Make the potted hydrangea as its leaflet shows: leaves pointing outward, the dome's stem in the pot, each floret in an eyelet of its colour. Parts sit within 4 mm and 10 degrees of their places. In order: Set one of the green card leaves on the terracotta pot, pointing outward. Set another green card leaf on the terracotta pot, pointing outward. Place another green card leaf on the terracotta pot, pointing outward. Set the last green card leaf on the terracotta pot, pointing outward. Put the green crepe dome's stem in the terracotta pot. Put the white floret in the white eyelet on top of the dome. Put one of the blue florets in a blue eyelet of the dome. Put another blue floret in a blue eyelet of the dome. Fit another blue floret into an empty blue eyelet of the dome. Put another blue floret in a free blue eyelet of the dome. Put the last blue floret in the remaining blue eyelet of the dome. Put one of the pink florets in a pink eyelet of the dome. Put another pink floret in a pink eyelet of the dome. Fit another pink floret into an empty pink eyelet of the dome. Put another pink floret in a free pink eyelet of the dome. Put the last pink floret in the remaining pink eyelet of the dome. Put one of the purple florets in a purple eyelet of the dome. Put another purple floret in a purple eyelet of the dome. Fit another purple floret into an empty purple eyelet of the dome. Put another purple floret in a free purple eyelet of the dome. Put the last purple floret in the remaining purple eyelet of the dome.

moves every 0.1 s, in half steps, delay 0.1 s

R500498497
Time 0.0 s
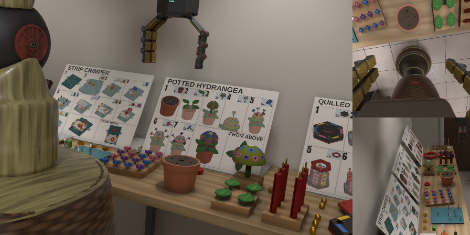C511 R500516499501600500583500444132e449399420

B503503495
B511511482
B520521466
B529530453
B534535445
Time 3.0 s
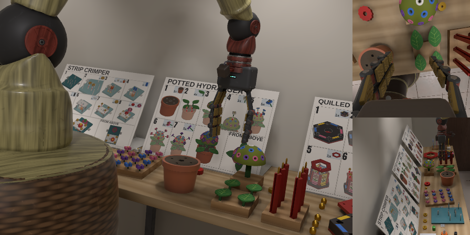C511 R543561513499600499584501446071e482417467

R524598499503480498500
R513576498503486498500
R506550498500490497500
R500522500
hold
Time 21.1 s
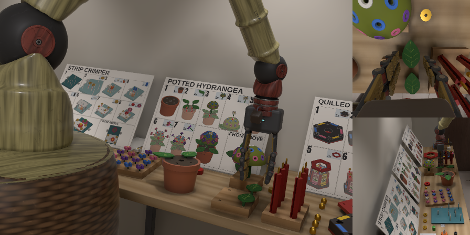C511 R561583507500600500591500458049e502435471

R500500500
R499512498
R499524498
R497528500
R497524500
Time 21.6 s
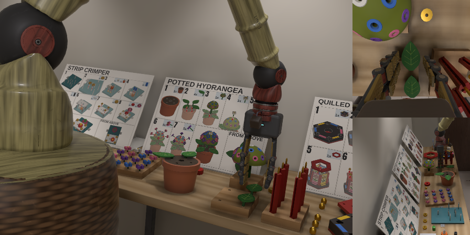C511 R562587507500600500591500458049e503437472

R499512498
hold
R499496498
R496496498500500500490
R497498500
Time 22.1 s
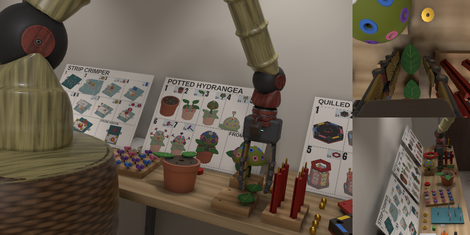C511 R561590507500600500591500458049e504439473

hold
hold
hold
hold
hold
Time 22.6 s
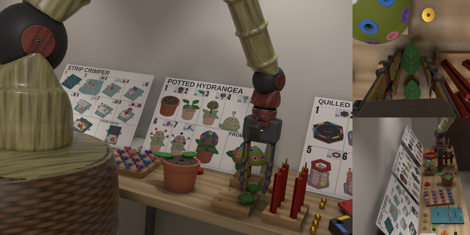C511 R561590507500600500591500458040e505439473

R499498498
hold
hold
R499482498
R500466500500502500500
R500458500500510500500
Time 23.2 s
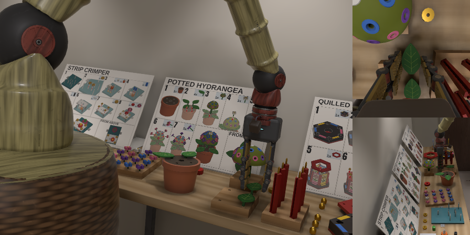C511 R562588507500600500591500458039e504438473

R499462498500522500500
R496464498499540498500
R489464498499558498500
R479466498499568498500
R472470496499572498500
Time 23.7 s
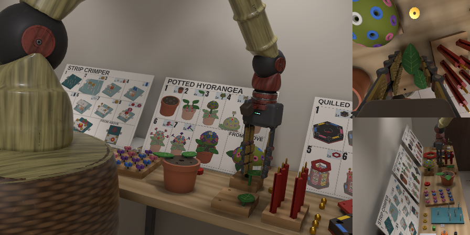C511 R560578507501600500571499429039e500432471

R468472496499574498500
R464476494499574498500
R461478494499574498500
R458480494499574498500
R456482495499574498500
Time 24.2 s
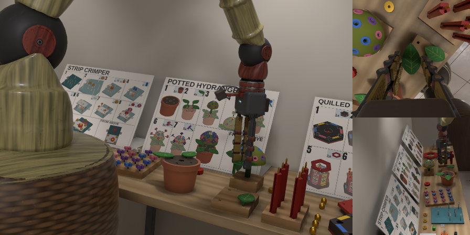C511 R551572506502600498509498400039e492426469

R454484494499574498500
R451484494500574500500
R449484495500574500500
R448486496499574498500
R446488497499576498500
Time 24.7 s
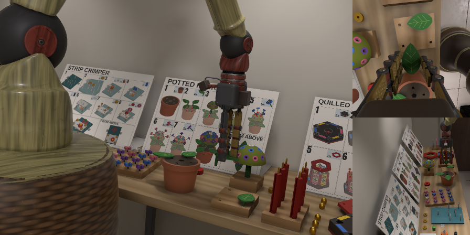C511 R538569505502600496444498417039e483420467

R443488500499576498500
R441490501498574501500
R441490501500574500500
R442492503499574498500
R439492505499574498500
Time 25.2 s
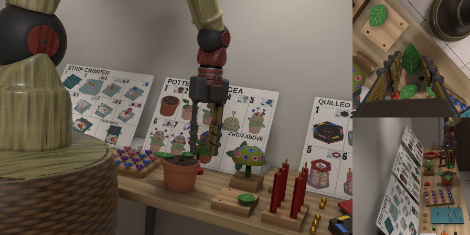C511 R523567506500600495404499473039e474416466

R439494508500574500500
R443498510500570500500
R450502509499564498500
R466510505500548500500
R481514501500528500500
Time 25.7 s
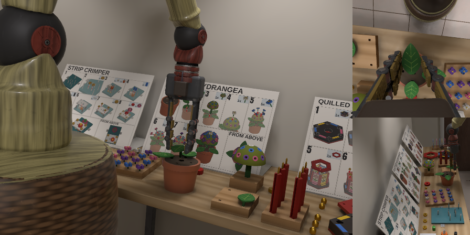C511 R507567508499600495407501536039e467414466

R493510498501512502500
R499502498501504502500
hold
hold
R498500497499500498500
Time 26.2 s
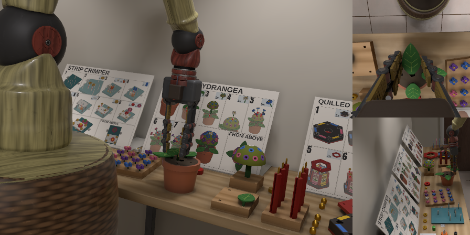C511 R506569509498600495410500544039e467415467

R496504495498500497500
R498508497
R499508498
R500506497
R500506497
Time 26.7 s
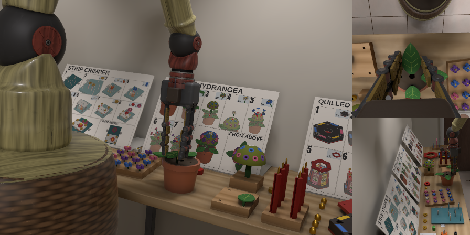C511 R506571509499600494410502544039e467416469

hold
hold
hold
R499504496
R499514496
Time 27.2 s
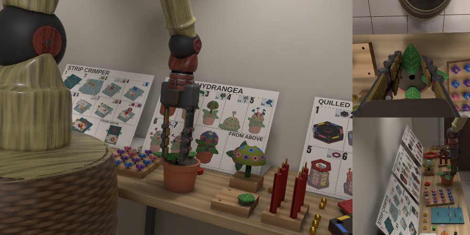C511 R506572509499600494410502544039e468416469

R500518497
R500516500500500500510
R499508498
hold
hold
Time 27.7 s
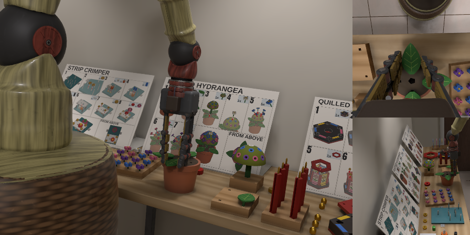C511 R506577509499600494410502544039e470419472

hold
hold
hold
hold
R500484497500496500500
R504472495500490500500
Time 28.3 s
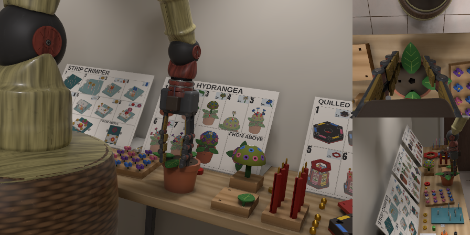C511 R506576509499600494410502544049e470419471

R514472492501472502500
R524482485501452502500
R533490484501438502500
R537492483501432502500
R539494482500430503500
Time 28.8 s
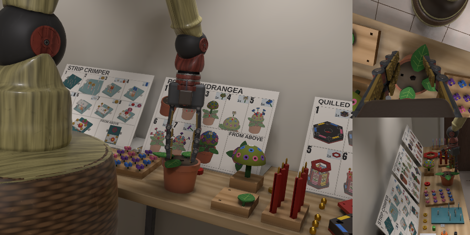C511 R511572506500600494400500506049e470416468

R537496480500430503500
R535500480501432502500
R537500480501432502500
R537500480501430502500
R537500480501430502500
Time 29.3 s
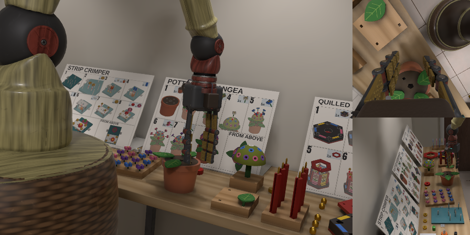C511 R522572502501600495417498444049e475417466

R536502481501432502500
R536502481501432502500
R537502480500430500500
R537502480500430500500
R536504481501430502500
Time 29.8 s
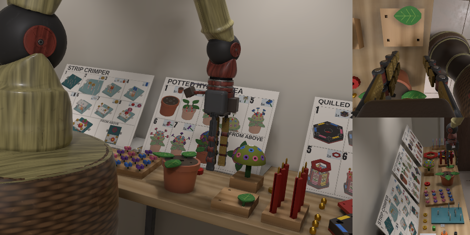C511 R532573497502600497467498405049e480418464

R537506483501432502500
R537508483501432502500
R536508481501430502500
R534508482500430500500
R533510481500430500500
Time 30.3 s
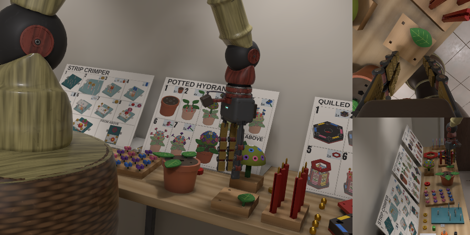C511 R542576493501600499531499405049e487421462

R534512482501430502500
R533514484501432502500
R528518487501436502500
R522518489500442500500
R514516492500454500500
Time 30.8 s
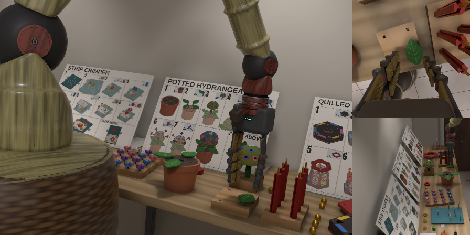C511 R551581489500600500581500441049e495426461

R504512495500470500500
R500504497502486499500
R499498498
Re516500508
R497498500500500500500
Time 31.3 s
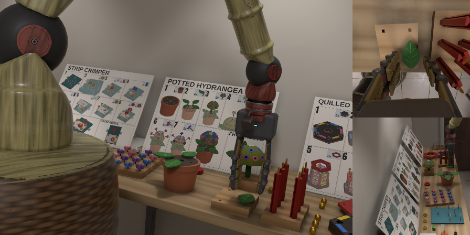C511 R553583488500600501591500458049e498428461

hold
hold
R499510498
R499522498
R499528498
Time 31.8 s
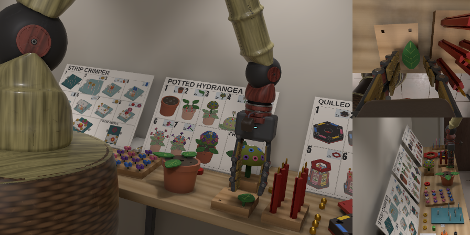C511 R552585488500600500591500458049e499429462

R500524500499498498500
R497514500
R497502500500500500500
hold
R496496498500500500490
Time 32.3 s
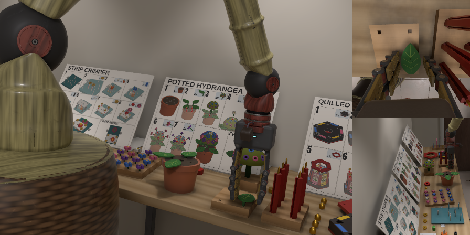C511 R553590488500600500591500458049e502432463

hold
R499498498
hold
hold
hold
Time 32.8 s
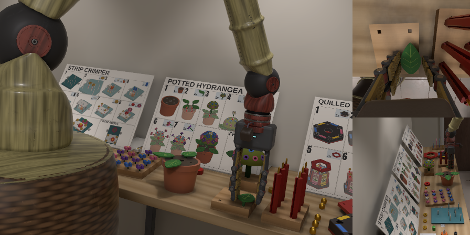C511 R553590488500600500591500459042e502432463

hold
hold
R497498500
hold
hold
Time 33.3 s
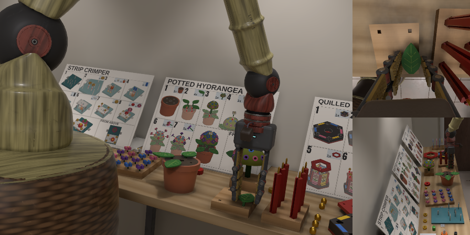C511 R553590488500600500591500459040e502432463

hold
hold
R497498500
hold
hold
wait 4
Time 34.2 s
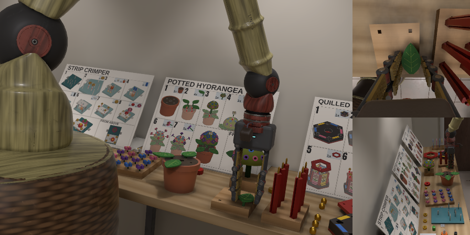C511 R552590488500600500591500459039e502432463

hold
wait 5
R498482501
R498468501500502500500
R500458503500508500500
R498456504500516500500
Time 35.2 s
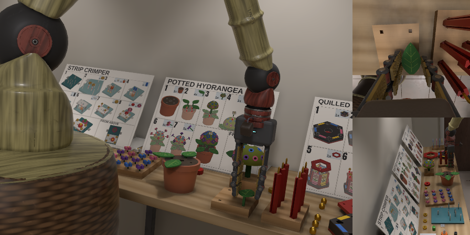C511 R552586488500600500590500457039e500430463

R492452513500532497500
R484452522500550497500
R471454531500562497500
R461460538500566497500
R456466542500568497500
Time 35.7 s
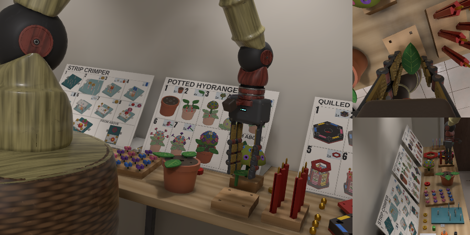C511 R548574494502600500566498425039e492423462

R454470541502570499500
R454474541502570499500
R451478541500570497500
R447482539500568497500
R445484540502568499500
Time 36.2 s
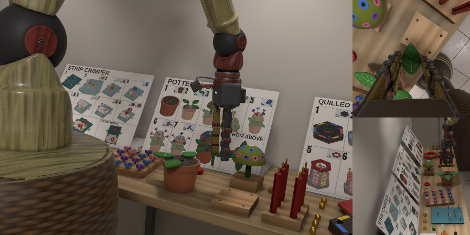C511 R535568506505600498507498400039e481418466

R446490537502566499500
R452498533502558499500
R467508522502542499500
R483516510502524499500
R494512502503512500500
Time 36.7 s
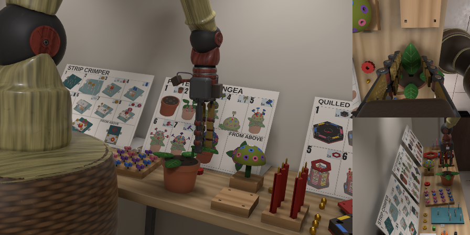C511 R523568515506600496458499409039e474417470

hold
hold
hold
hold
hold
hold
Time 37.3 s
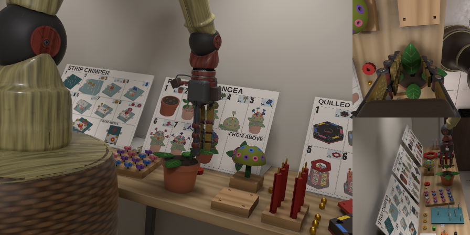C511 R523569515505600497455500410039e474417471

R502496496
hold
hold
hold
R498500497500498497500
R498504497501498494500
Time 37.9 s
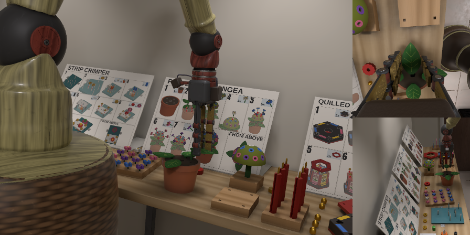C511 R523569515505600497455500410039e474417471

R498508497
R499508496
R502506496
R500504497
R500502497
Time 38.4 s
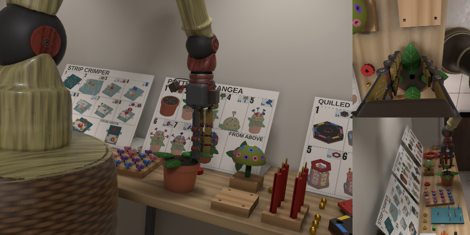C511 R523572514508600498456501410039e475418472

hold
hold
hold
R499504498
R499514498
R499518498
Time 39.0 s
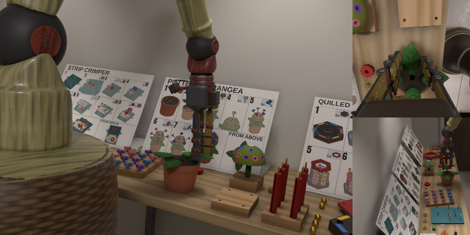C511 R523573514508600498456501410039e475419472

R500516497500500500510
R499508496
hold
hold
hold
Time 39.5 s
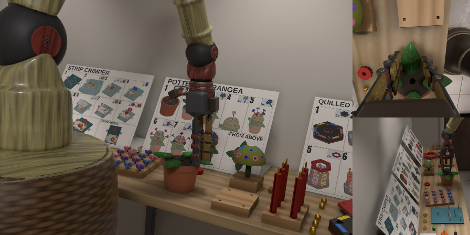C511 R523577515508600498456501410039e477421474

hold
hold
hold
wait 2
R500482497502498499500
R506468501501494502540
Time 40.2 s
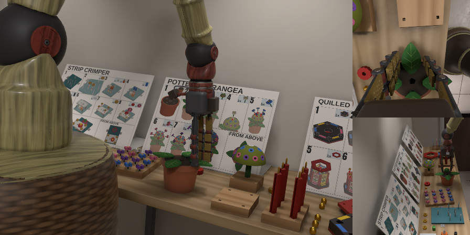C511 R523576514508600498456501410049e477421474

R531462512500484503540
R559466526501472504540
R579470537501464504540
R588474539501460504540
R592478541501458504540
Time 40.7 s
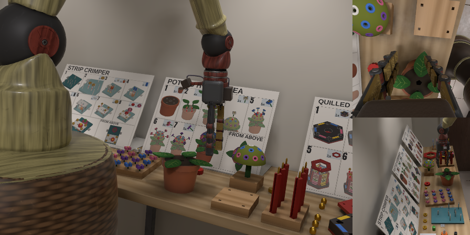C511 R534568520505600499474501403059e480420473

R591482540501458504539
R584490537501462504500
R574496533500466503500
R555502524501474502500
R533506515503482500500
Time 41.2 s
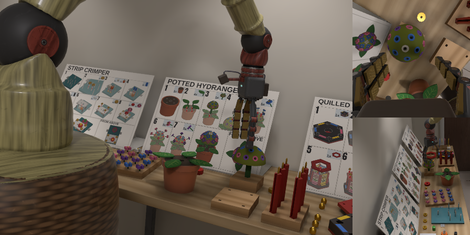C511 R557566531500600500511500401102e494430479

R514506505502492499500
hold
hold
hold
R499508498
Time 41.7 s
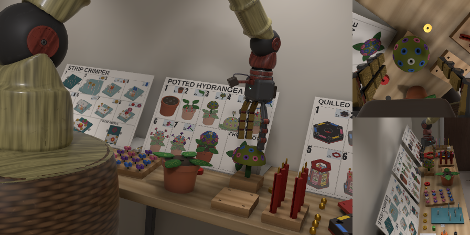C511 R562567533500600500519500402106e497433481

R499522498
R498534497
R498538497500500500500
R498538497
R499534498
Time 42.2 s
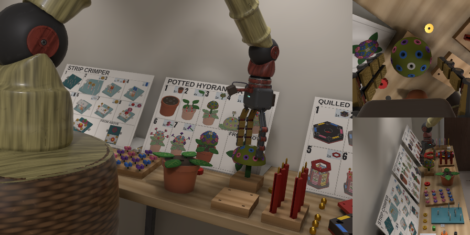C511 R562574533500600500518500402106e499437483

R498530497
R498524497
R500512497
hold
hold
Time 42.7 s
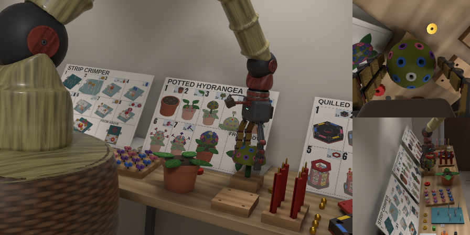C511 R562582533500600500518500402106e501441485

R499496498500500500484
hold
hold
hold
hold
